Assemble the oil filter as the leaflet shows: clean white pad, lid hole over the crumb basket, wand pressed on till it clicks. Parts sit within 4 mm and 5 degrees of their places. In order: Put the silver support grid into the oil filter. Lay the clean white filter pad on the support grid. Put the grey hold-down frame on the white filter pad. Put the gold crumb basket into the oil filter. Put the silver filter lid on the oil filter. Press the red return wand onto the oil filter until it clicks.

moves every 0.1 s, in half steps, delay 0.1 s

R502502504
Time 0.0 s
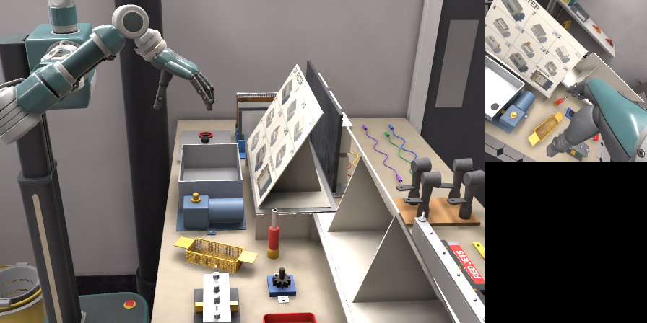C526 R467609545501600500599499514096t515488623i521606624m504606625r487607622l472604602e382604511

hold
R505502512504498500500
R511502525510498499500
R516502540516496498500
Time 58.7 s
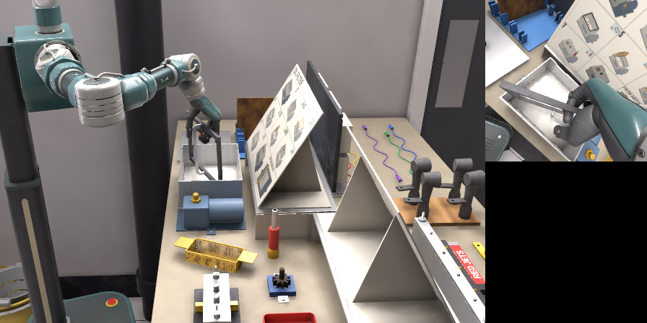C526 R469657607469595502593529523008t515518624i519532597m504550622r489530588l473589609e425602526

R479518506498538500500i500498497r500499500
R477518506500536500500
R477522504500530500500r500499499e485502492
R484528502498520500500
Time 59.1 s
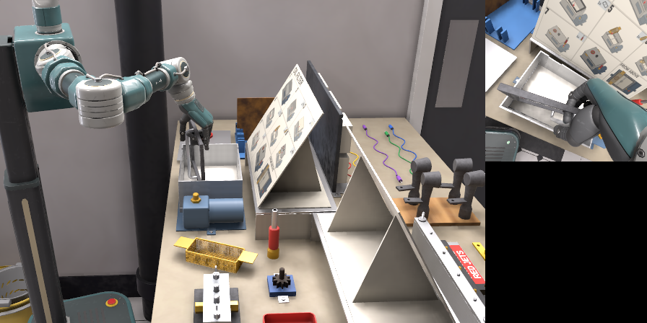C526 R463662608471595510596529497008t515518624i519532597m504550622r489530589l473589609e426602526

R498528504498510498500
R523522507496502496500
R545516509493498491500r500500499
R557516508489498489500r500500499
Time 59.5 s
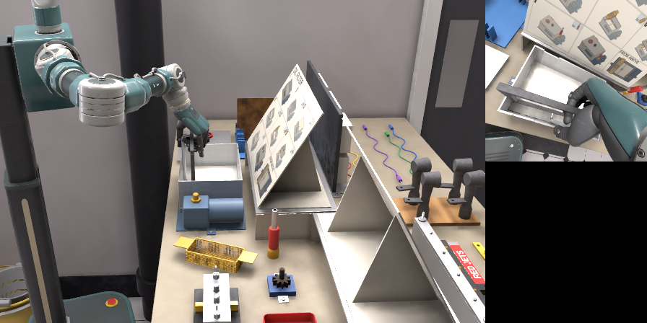C526 R465666608475596510596526490007t515518624i519530594m504550622r489529587l473589609e430601529

R560518506489498487500
R556520504490496485500
R552524504492496485500l500501500
R540530502493496487500l499504499e509496509
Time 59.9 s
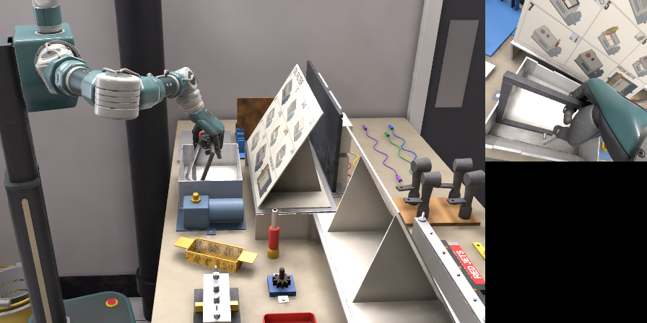C526 R478670609484599503598516491008t516518624i519530594m504550622r489529586l473589609e436600534

R528532501493498491500l498504498e507500507
R512532501l498504498e498510496
R498530500498500498500e493512493
R494518501l499504498
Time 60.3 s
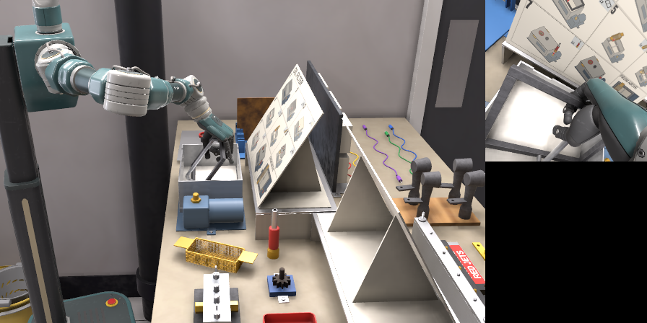C526 R483676609489599499599511492008t516517624i519530594m504550622r489529586l472591609e439601537

hold
hold
R498504502500500498500l500501500
R500504502t499500500l500499500
R500502504502498496500t500499500m500501500r500501500l500501500
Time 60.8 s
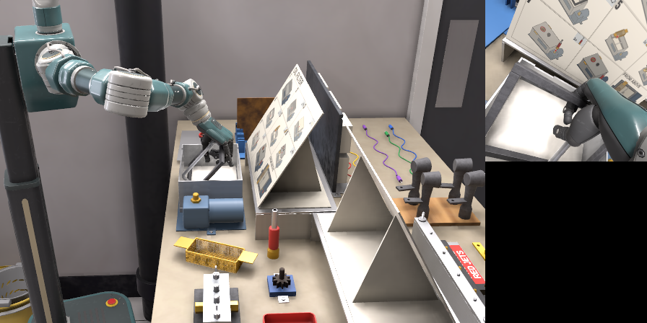C526 R483677609490600499599510492007t516518624i519530594m504550622r489530587l472592608e439601537

R504500504505498492500t500498500i500501501m500502500r500501501
R505498507505496490500t500497500i500502501m500503500r500502501l500503499
R507496507505496489500t500497500i500503502m500503501r500502501l500502499
R509494509505496489500t499496500i502513515m500511502r500513514l500504498
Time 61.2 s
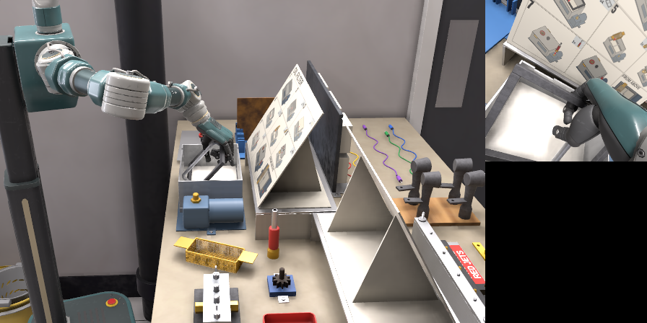C526 R484676610496600502600504495012t516515624i519532595m504553622r489532588l472593608e437602535

R509496509505496489500i502525524m500518503r500530527l500504498
R509496509505496489500t499500500i503531524m500519502r499538528l501502499
R509496507505496489500t499504500i501537516r498540521l501500500
R508496505503496490500t499505500i500534507r499517507l501498501
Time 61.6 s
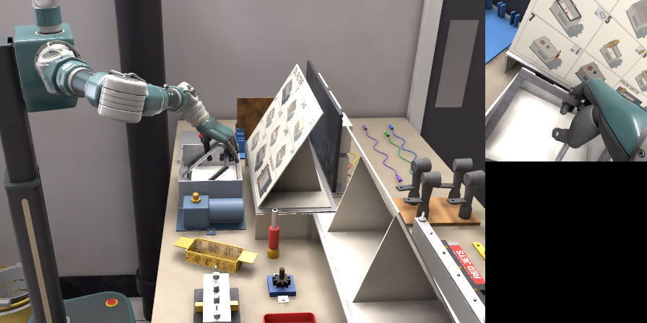C526 R486675611503600506600497498037t515513624i522560621m504571625r489564617l472597606e436603534

R506498505503498494500i497527502m500503500r499505502l500496502
R508500503t500502500i497514500m500501501l500496502
R512498503i499493500l500496502
R514496504i501485500l500496501
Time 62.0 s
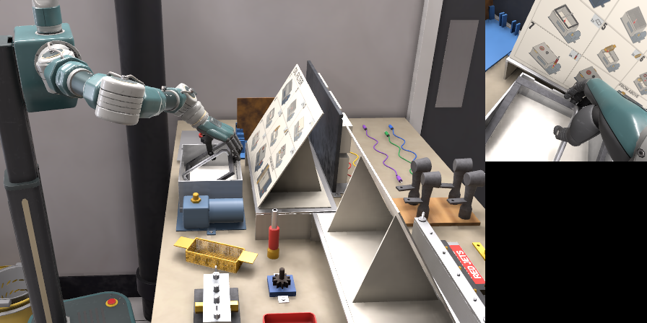C526 R487674611507599508600493499051t515518624i519592625m504575625r487578622l472593608e435603533

R514490504i502485500r500497499l500496501
R508480503i501493500l499499500
R500466500r500499500l500497500
R487448489
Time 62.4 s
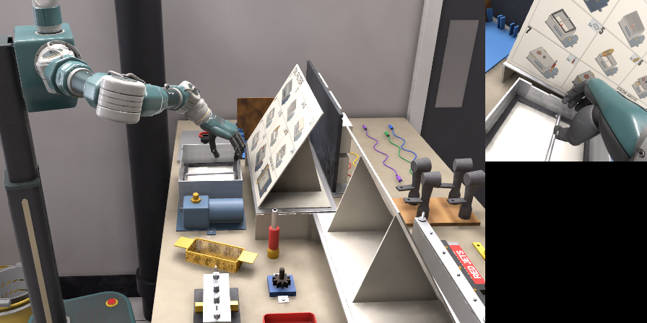C526 R489671612507599508600493499043t515518624i521576625m504575626r487575621l472589609e434602533

R478440478r500501500l500496500
R484458482l500495500
Rl500494500
Rl500494500
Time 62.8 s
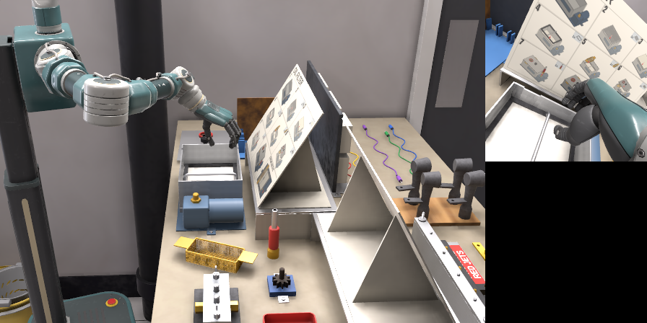C526 R485660607507599508600493499042t515518624i521575626m504575626r487576621l472583609e428602528

R504504504
hold
R500502502t500497501i500504501m500502500r500499500
Rt500488502i501514502m500510501r501487495l501493500
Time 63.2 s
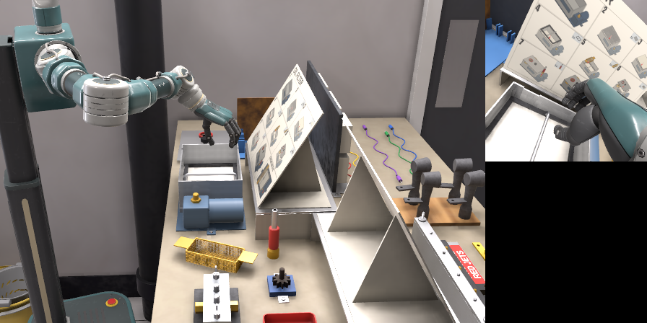C526 R486661608507599508600493499042t515518624i521576626m504575626r487576621l472578609e428602528

Rt500478501i502522501m501521501r502468476l505473491
Rt500474498i502522499m502526500r502466456l507463473
Rt500481497i502517497m502521499r502480457l505470457
Rm501512498r501494472l502486461
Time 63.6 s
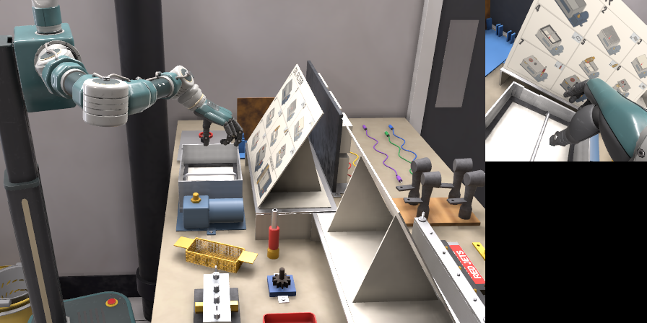C526 R486661608507599508600493499090t515494625i523600626m506599627r490541588l478545592e428602528

hold
Rl500500492
Rr500500498l500501497
R502504496500498500500t500507501i500493501m500496500r500501496l501501499
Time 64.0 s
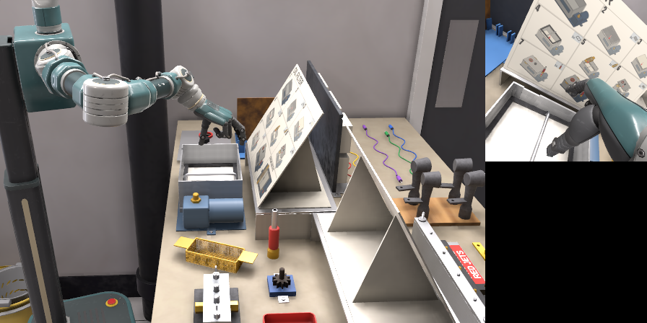C526 R486661608507599508600493499096t515488623i524606624m506606625r490539570l478538561e428602528

R501508472498488500500t500513501i500487501m500490500
R500514446498478500500t500515501i500485501m500487500
R497518421498472500500t500513500i500488500m500487500
R496520409498466500500t500512500i500488500m500488500
